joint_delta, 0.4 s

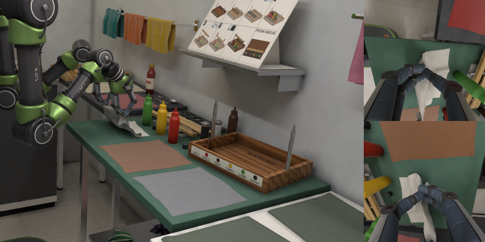R joints -24 -4 137 -19 -85 -162, 453 -101 101, 18 0 -98, -98 0 -18, 0, tips 0 -7 141, 12 -3 144, -12 4 144. L joints -26 -3 136 -20 -86 -161, 454 90 101, 18 0 -98, 98 0 18, 0, tips 0 4 145, 12 -8 142, -12 -5 148. Torso joints 558. Base. Camera -183 -1454 532, 53 80 -28, 84 -53 10

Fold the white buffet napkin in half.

R487458503503495521500t500513493i500488494m500487494 L488458503506496523500t500477485i500504498m500524487 B500500500
